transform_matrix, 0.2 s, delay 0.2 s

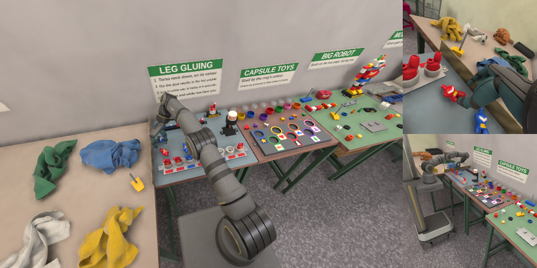R 510 211 856, -27 -9 -96, -35 94 1, 20, tips 12 17 104, 12 63 105, 5 36 62. Base. Head -15 48. Camera 16 139 1443, 64 -17 -74, -26 -97 0
matrix: -0.898 -0.346 -0.270 0.510 -0.334 0.938 -0.094 0.211 0.286 0.006 -0.958 0.856; gripper: 0.020; thumb: 0.012 0.017 0.104; index: 0.012 0.063 0.105; middle: 0.005 0.036 0.062
base: 0.000 0.000 0.000
head: -0.264 0.839

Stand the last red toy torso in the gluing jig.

matrix: -0.904 -0.338 -0.263 0.496 -0.324 0.941 -0.095 0.204 0.279 -0.001 -0.960 0.819; gripper: 0.021; thumb: 0.012 0.016 0.105
